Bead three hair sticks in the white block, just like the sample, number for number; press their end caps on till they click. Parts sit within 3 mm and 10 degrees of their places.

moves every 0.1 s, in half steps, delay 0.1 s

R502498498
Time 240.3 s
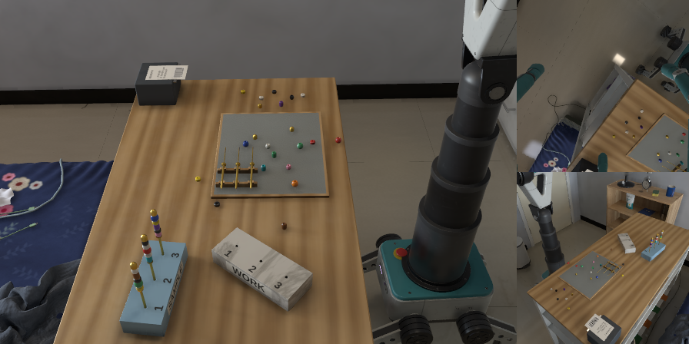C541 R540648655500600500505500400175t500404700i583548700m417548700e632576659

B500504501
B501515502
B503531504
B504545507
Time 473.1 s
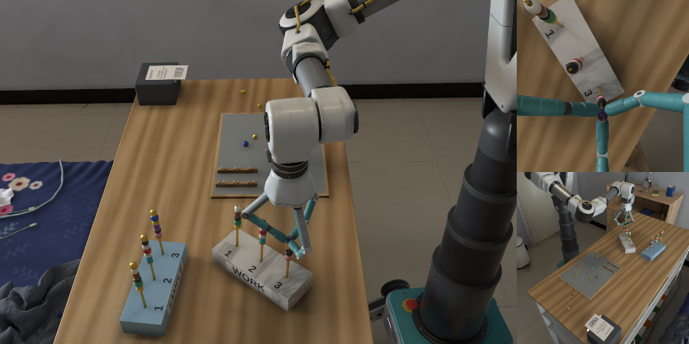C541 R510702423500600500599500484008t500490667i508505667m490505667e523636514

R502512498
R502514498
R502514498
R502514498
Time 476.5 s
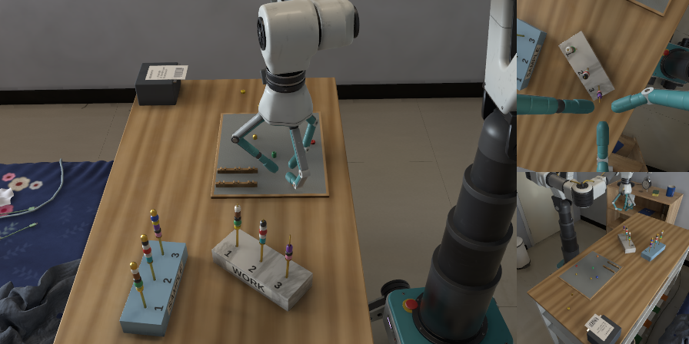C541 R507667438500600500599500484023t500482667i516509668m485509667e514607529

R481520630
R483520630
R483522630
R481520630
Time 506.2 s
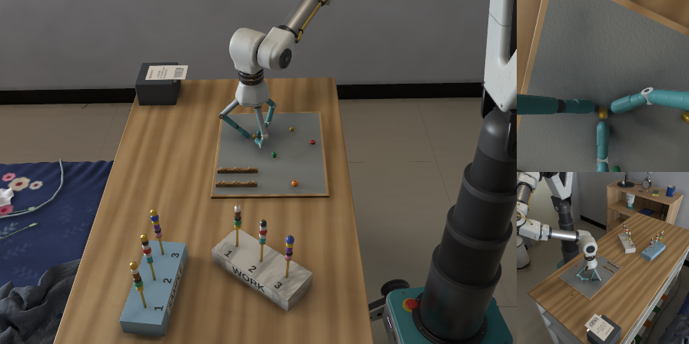C541 R491734543501600500599499484023t500482668i515509667m484509667e557626596

Rt500505500i496498500m504498500
Rt500505500i496497500m504498500
Rt500505500i496497500m504497500
Rt500505500i496497500m504497500
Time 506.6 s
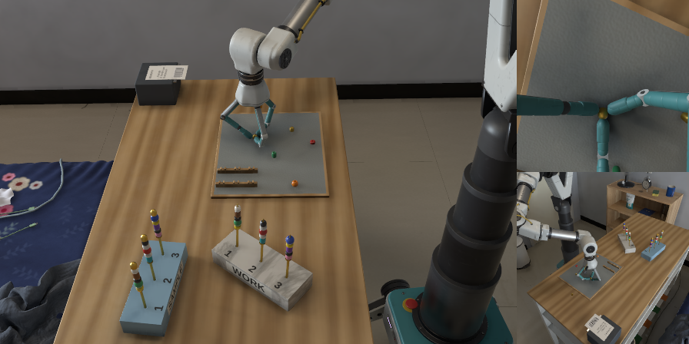C541 R491734543501600500599499484010t500489668i510506667m490506667e557626596

Rt500501499i499499499m501499499
Rt500503497i496498497m504498497
R502496498
R502492498
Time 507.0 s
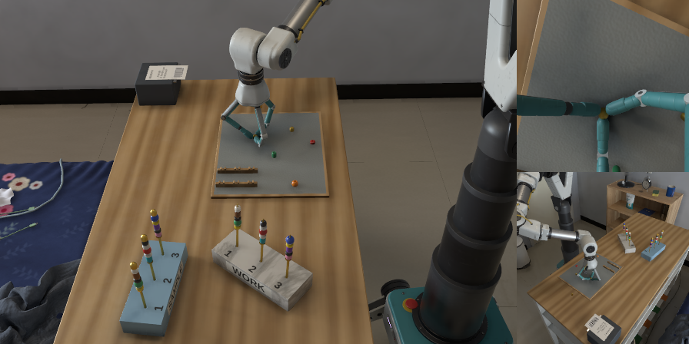C541 R491734543501600500599499484008t500491667i509505667m490506667e557626596

R504480486
R508462468
R512450438
R516448406
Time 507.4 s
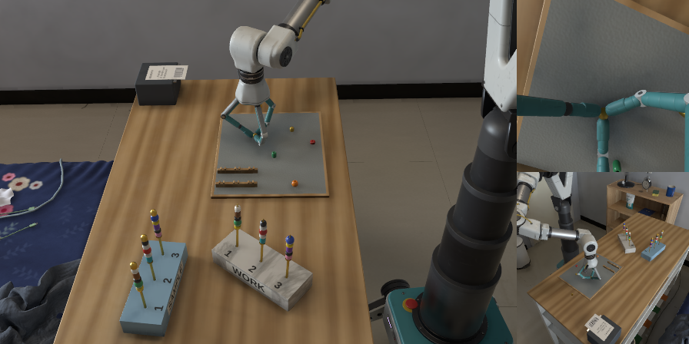C541 R491731541500600500599500484008t500491667i509505667m491506667e556625595

R520452384
R522454374e454510458
R522454372
R523454372
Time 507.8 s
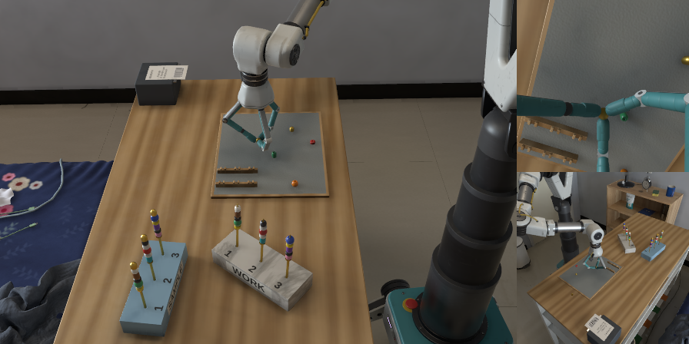C541 R494722522500600500599500484008t500491667i509505667m491506667e549627589

R523456370
R523456370
R523456372
R521454372
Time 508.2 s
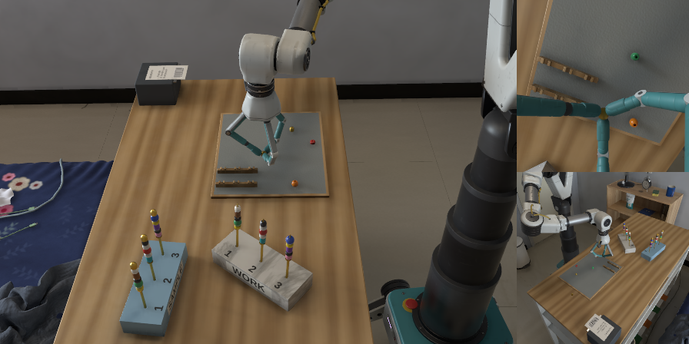C541 R498715499500600500599500484008t500491667i509505667m491506667e540630577

R521454372
R521456370
R523456370
R523456372
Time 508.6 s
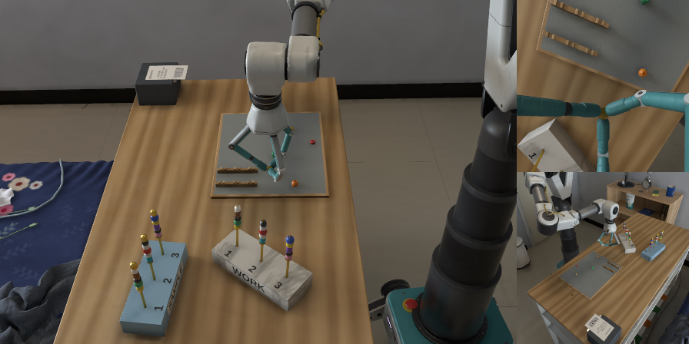C541 R501708477500600500599500484008t500491667i509505667m491506667e530632561

R523456372
R523456372
R523456372e464486390
R523456372
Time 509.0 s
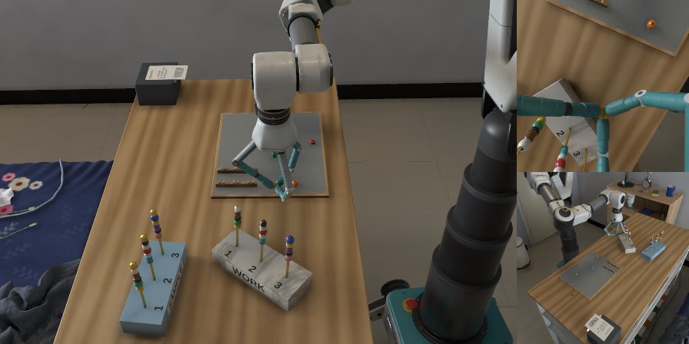C541 R505700455501600500599499484008t500491667i509505667m491506667e523632542

R521456376
R522460382
R518466398
R516474418
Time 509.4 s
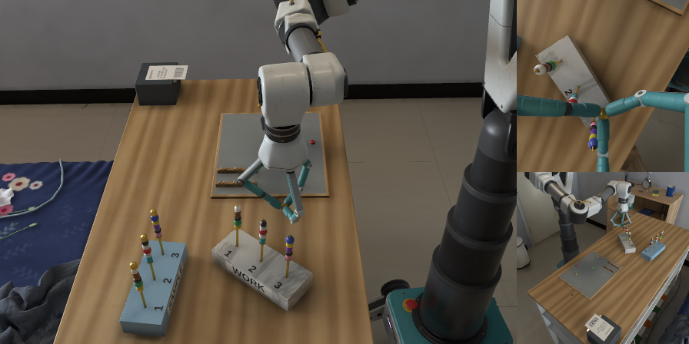C541 R508693434501600500599499484008t500491667i509505667m491506667e519628522

R512486438
R510498456
R506504472
hold
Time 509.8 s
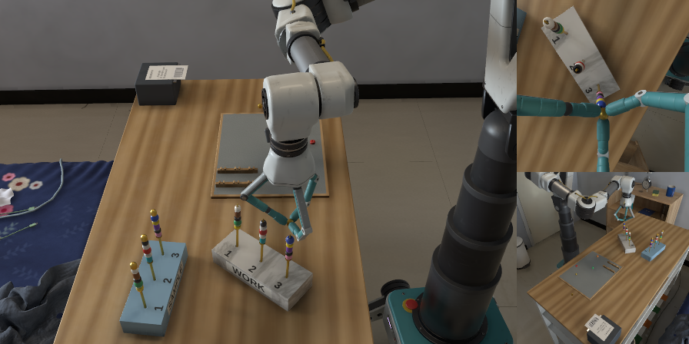C541 R510692423501600500599499484008t500491667i509505667m491506667e519628514

R502500494
hold
Rt500502500
hold
